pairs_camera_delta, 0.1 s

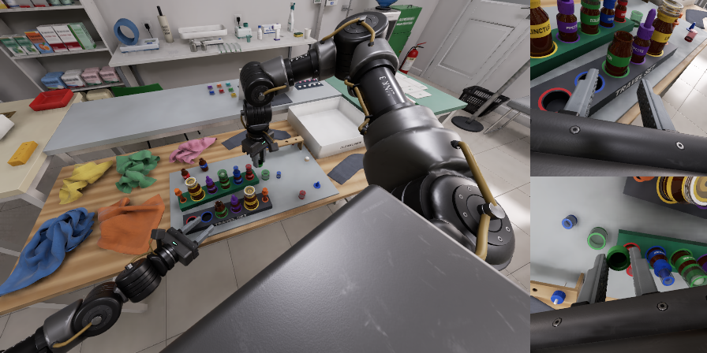R -22 -56 666, 0 63 78, -68 57 -46, 27. L -204 161 589, 50 -44 75, 85 41 -33, 48. Base. Head -36 51. Camera 636, 0 -63 -78

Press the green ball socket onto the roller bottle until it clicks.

R: position x=-47 y=+38 z=-31 rotation rx=-0.2 ry=-10.9 rz=-13.0 grip=-10 | L: position x=+0 y=+0 z=+0 | base forward=+0 left=+0 turn_left=+0.0
